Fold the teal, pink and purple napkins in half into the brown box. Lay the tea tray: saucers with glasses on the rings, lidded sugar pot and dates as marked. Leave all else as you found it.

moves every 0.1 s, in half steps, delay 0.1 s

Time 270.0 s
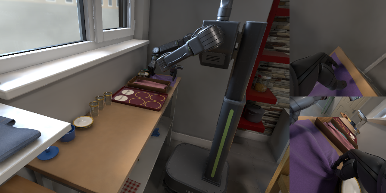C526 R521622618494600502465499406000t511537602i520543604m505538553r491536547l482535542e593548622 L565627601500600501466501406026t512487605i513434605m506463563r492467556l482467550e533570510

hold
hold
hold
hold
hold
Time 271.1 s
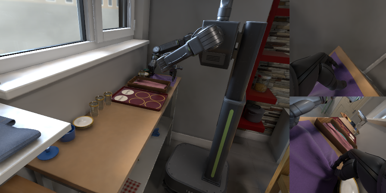C526 R521622618493600502465499406000t511537602i520543604m505538553r491536547l482535542e594547622 L565628601500600501466501406026t512487605i513434605m506463563r492467556l482467550e533570510

L498504499
hold
hold
hold
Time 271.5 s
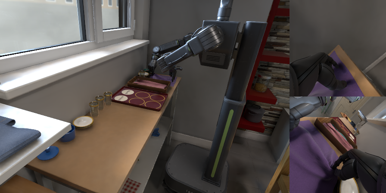C526 R521622618493600502465499406000t511537602i520543604m505538553r491536547l482535542e594547622 L564629602500600501466501406026t512487605i513434605m506463563r492467556l482467550e534570510

hold
L502500497
L502502497
hold
L500504497
L500504497
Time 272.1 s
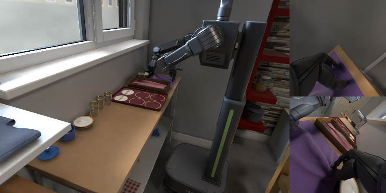C526 R521621618493600502465499406000t511537602i520543604m505538553r491536547l482535542e594547622 L565629602500600501466501406026t512487605i513434605m506463563r492467556l482467550e534570510

hold
Lt501500500
hold
Lt501492499i501507499m500500499r500500499l501500499
Lt501485498i501514498m500500497r500500498l500500498
Lt502480496i502518496r500500497l501500498
L501502498t502480496i502514497m500500497l501500498
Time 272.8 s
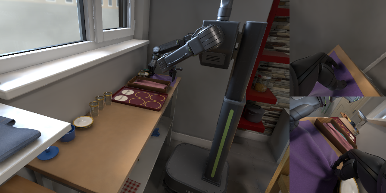C526 R521621618493600502465500406000t511537602i520543604m505538553r491536547l482535542e594547622 L564629601500600500466500406016t512482604i513444604m506463561r492467554l482467549e534570510

Lt500505501i499491502m500500502r500500502l500500501
Lm500500502r500500502
Lt499514503i498487503
Lt499511501i498491501m500500501l500500501
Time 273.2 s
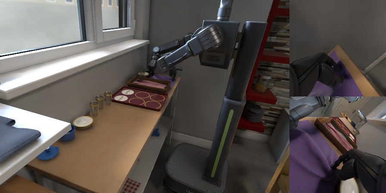C526 R521622618493600502465499406000t511537602i520543604m505538553r491536547l482535542e594547622 L565629602500600501466501406012t513477604i513443605m506463561r492467555l482467549e534571510

Lt499509501i499493501
Lt499508500i499494500
Lt500505501i500497501
Li500498500
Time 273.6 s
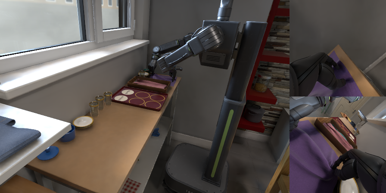C526 R521622618493600502465499406000t511537602i520543604m505538553r491536547l482535542e594547622 L565629602500600501466501406021t512484605i513438606m506463562r492467555l482467550e534571510

Lt501494499i501505499
Lt501486497i502513497m500500498r500499498l500500498
Lt501480495i502519495m500500497r500500497
Ll501500498
Lt501489497i501509497m500500497r500500498l501499498
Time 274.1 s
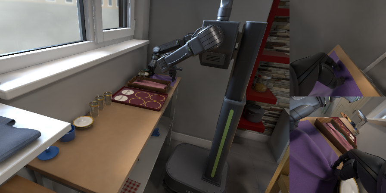C526 R521622618493600502465499406000t511537602i520543604m505538553r491536547l482535542e594547622 L565630602500600501466501406000t513467601i515455601m506463559r492466552l482467548e534571510

L501500496t499512504i498489504m500500503r500500503l500500502
L501502496t499511504
Lt500507503i499493503
L500506497t500496499i500504499m500500499r500499500l500500499
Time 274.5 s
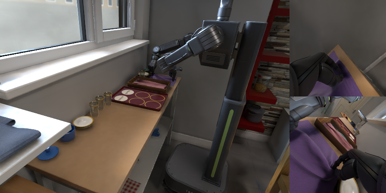C526 R521621618493600502465500406000t511537602i520543604m505538553r491536547l482535542e594547622 L565629602500600501466501406002t513471603i513449604m506463562r492467555l482467550e534571510

L500506497t501490497i502511497m500500497r500500497
L500504497t501492498i501509498l501500498
Lt501488496i501509497m500500497l501500498
L501500498t499507502i498491503m499500503r500500503l500500502
